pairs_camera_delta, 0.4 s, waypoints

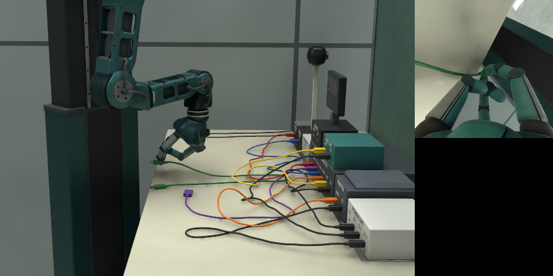R -119 65 1644, -64 72 26, -76 -65 -5, 24, tips 0 29 106, 11 6 150, -16 9 152. Base. Camera 480, 1 -97 -23

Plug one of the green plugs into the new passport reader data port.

position x=+24 y=-32 z=+49 rotation rx=+0.4 ry=+28.8 rz=+6.8 grip=-15 thumb thumb_x=+0 thumb_y=+0 thumb_z=+0 index index_x=-14 index_y=-8 index_z=-9 middle middle_x=+15 middle_y=-9 middle_z=-9 | base forward=+0 left=+0 turn_left=+0.0
